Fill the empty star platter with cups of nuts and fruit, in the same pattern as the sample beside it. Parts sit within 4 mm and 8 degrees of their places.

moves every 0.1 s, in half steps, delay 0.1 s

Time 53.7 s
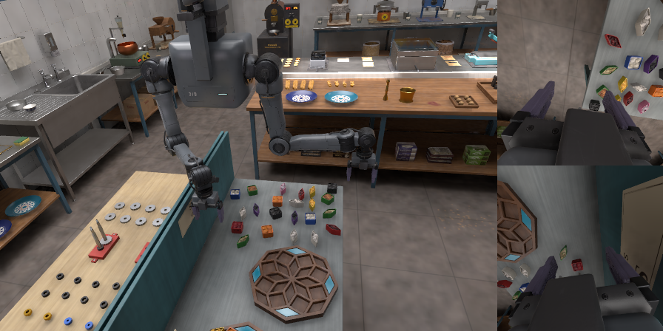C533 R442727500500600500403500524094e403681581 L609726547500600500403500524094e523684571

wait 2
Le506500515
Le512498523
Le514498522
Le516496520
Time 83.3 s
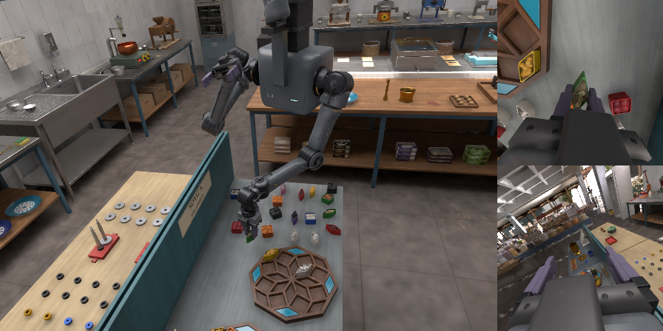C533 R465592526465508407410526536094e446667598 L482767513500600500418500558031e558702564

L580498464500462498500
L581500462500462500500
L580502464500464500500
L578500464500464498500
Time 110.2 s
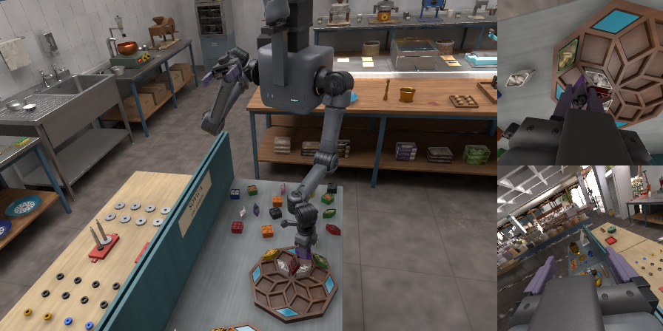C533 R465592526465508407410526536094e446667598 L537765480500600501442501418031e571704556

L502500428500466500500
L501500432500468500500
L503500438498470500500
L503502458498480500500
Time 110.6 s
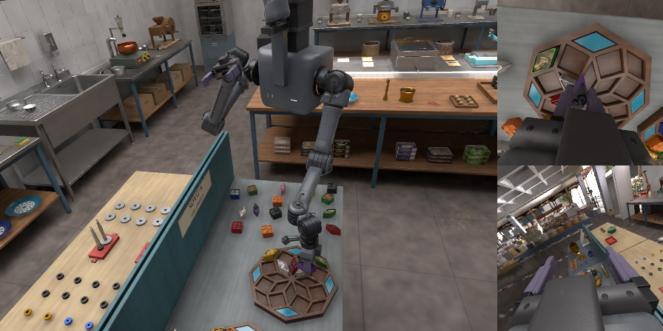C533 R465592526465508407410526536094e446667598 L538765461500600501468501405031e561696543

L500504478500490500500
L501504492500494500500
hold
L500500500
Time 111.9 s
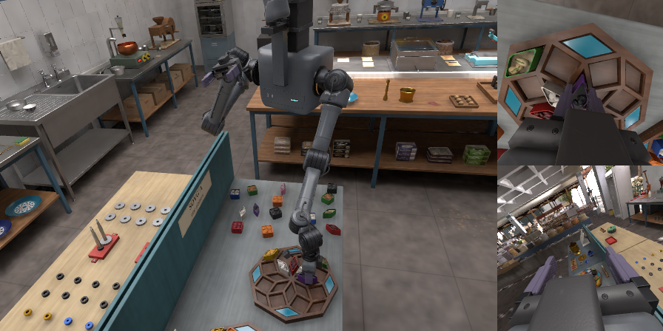C533 R465592526465508407410526536094e446667598 L538776457500600500475500403031e556689536

L500508500498500500510
L500504500500500500505
hold
hold
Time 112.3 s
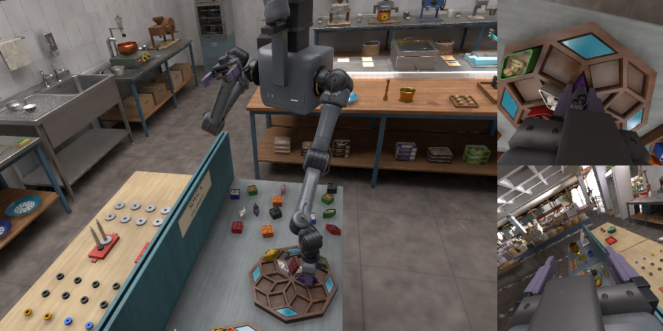C533 R465592526465508407410526536094e446667598 L538778457500600500475500403031e556689535

hold
hold
hold
L500492500
L500482500
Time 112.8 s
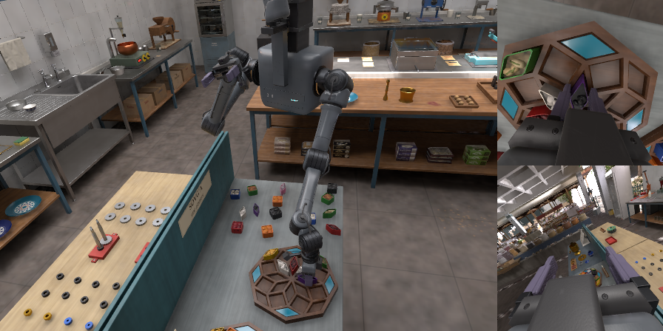C533 R465592526465508407410526536094e446667598 L538778457500600500475500403036e556689535

L500472500
L500468502500500500530
L503474512
L505482527500498500500
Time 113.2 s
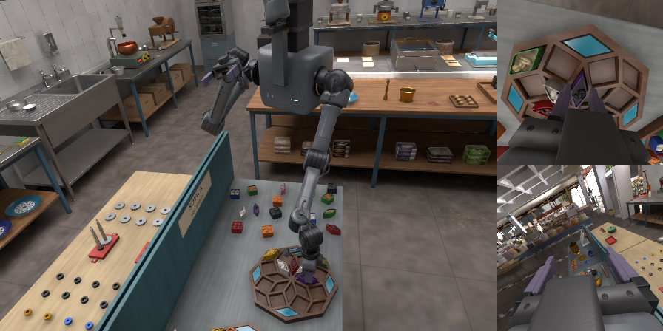C533 R465592526465508407410526536094e446667598 L538772457500600500475500403036e556690537

L508492553
L514498578500496500500
L516502592500494500500
L518502598500494500500
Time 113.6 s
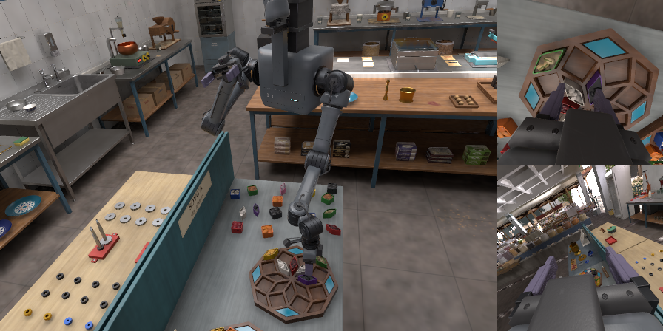C533 R465592526465508407410526536094e446667598 L540769465500600500476500403057e560698548

L517502600502496500500
L517504600502496500500e573530572
L519502601502494498500e581526571
L521502603502494498500e581518571
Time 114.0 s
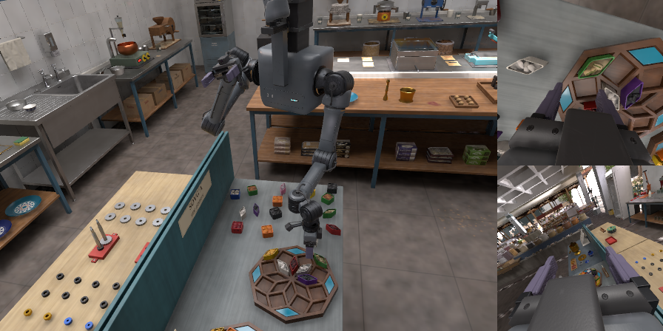C533 R465592526465508407410526536094e446667598 L544769490499600499480499402066e573707565

L519502601500494500500e575510570
L517502600500494500500e569504572
L518500598e565496569
L518500598502496500500e559490569
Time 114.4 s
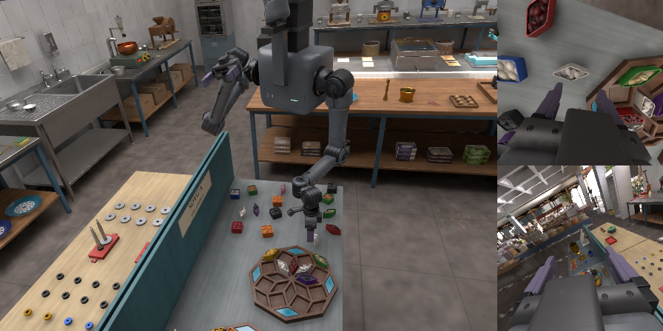C533 R465592526465508407410526536094e446667598 L548770513500600499485499401066e590709581

L518502598502494500500e555486572
L518502598500494500500e549484570
L516502592500496500500e539480567
L513506580500496500500e527478569
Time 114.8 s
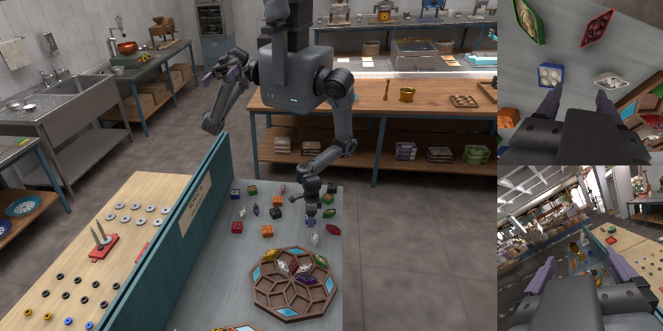C533 R465592526465508407410526536094e446667599 L552770535500600500488500401066e603706597

L508512557e505480563
L507514533502498500500e486486551
L503510512e481492530
L500508504
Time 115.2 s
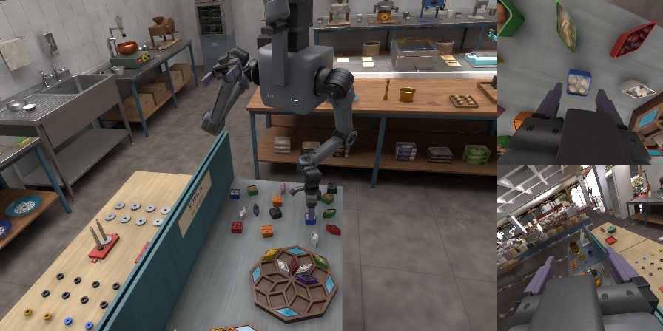C533 R465592527465508407410526536094e446667598 L555772548500600500491500400066e605702610

hold
hold
hold
hold
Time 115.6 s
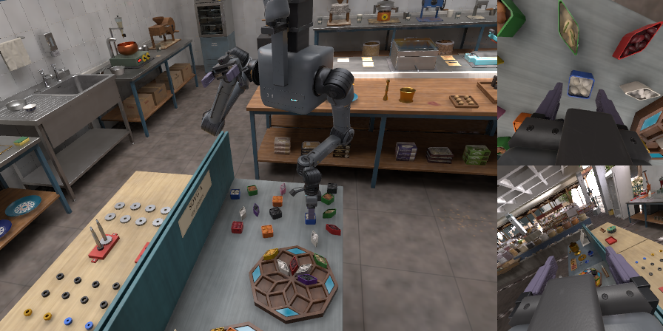C533 R465592526465508407410526536094e446667599 L555773548500600500491500400066e603702612

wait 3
L498500498
Le517498496
L500500500
Le522494502
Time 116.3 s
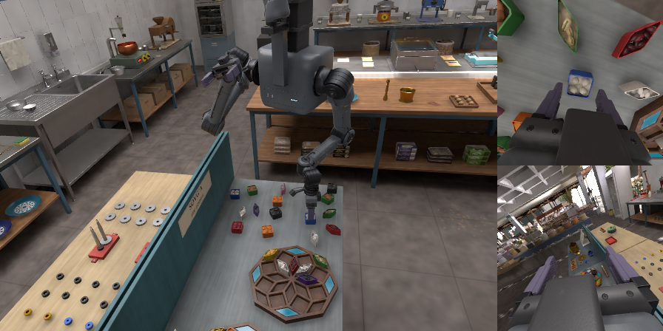C533 R465592526465508407410526536094e446667599 L554773548500600500491500400066e604702612

L498504502
L502516502e496494518
L498526502e477494526
L500530500e465496526
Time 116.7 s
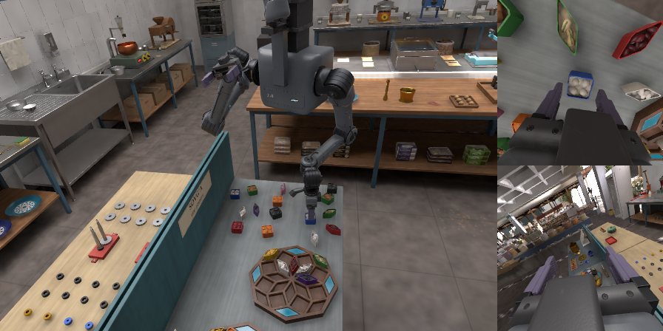C533 R465592526465508407410526536094e446667598 L554774548500600500491500400066e606701613

L498528500e463496522
L500520500e476498514
L500510500498500500500e489500505
hold
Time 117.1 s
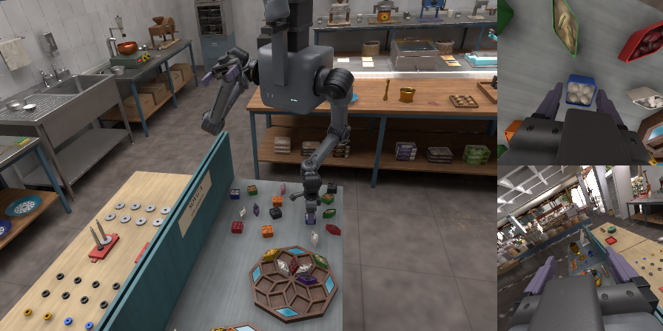C533 R465592526465508407410526536094e446667599 L554780548500600501491501400066e600700618

hold
L500500498500500500481
hold
L500500500
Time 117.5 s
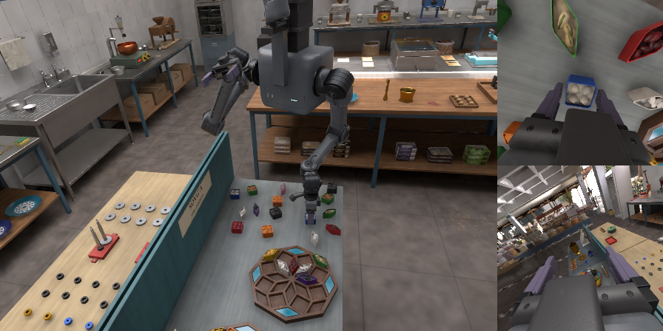C533 R465592526465508407410526536094e446667598 L554781548500600500491500400066e599700618

hold
hold
hold
hold
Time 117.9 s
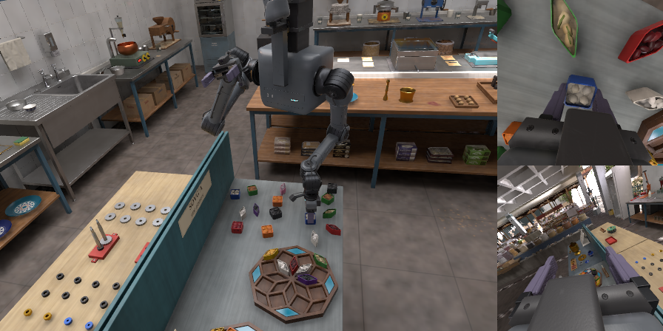C533 R465592526465508407410526536094e446667598 L554781548500600500491500400051e599700618

L500494500
L500486500500500500495
L498472496500504500500
L495456489500508500500
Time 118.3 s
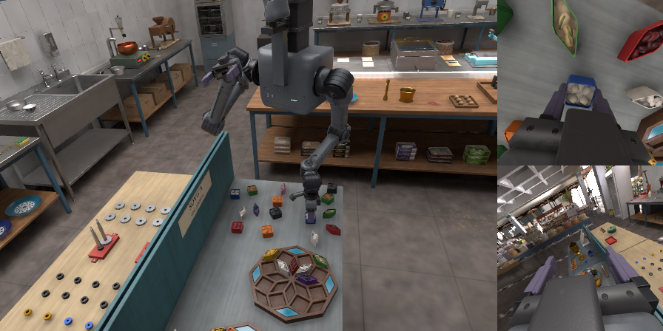C533 R465592526465508407410526536094e446667598 L554779548500600500491500400051e601700617

L488448479500516500500
L479448470500526500500
L474458461502532500500
L470472457502536500500
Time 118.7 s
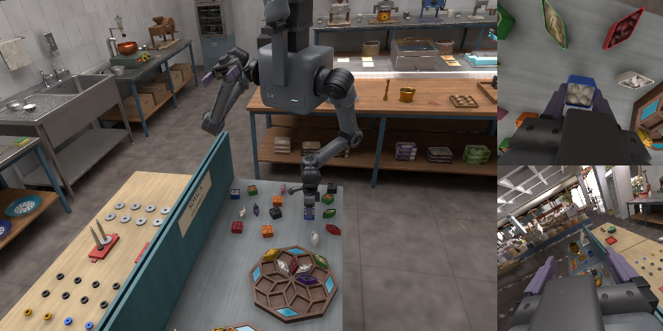C533 R465592526465508407410526536094e446667598 L551769544500600499478499402051e612702603

L469486456500538500500
L470496457500538500500
L470500457500538500500
L470500457500536500500
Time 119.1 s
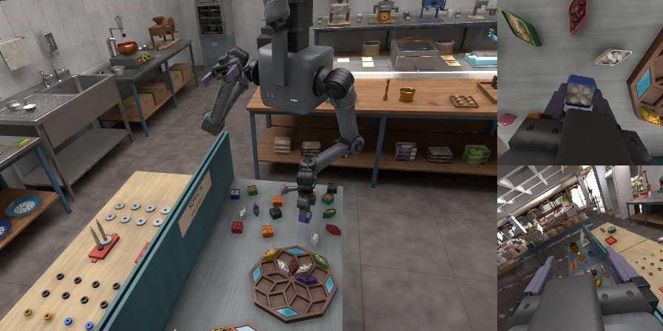C533 R465592526465508407410526536094e446667598 L545765534500600500451500413051e608705594

L470500457500536502500
L470500457500538502500
L469500456500538500500
L471498455498536500500
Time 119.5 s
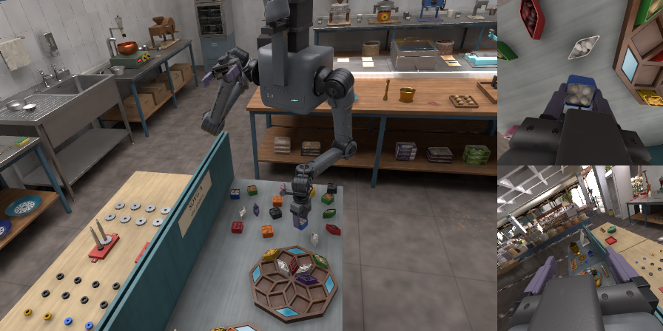C533 R465592526465508407410526536094e446667598 L538765525500600500428500430051e599708589

L474498459498534500500
L478500465500530500500
L482500476500520500500
L489498487500510500500
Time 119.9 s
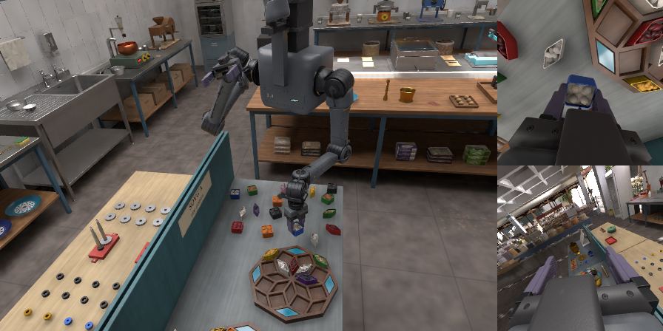C533 R465592526465508407410526536094e446667598 L532765516500600500412500452051e591709582

L496500496500504500500
hold
hold
hold
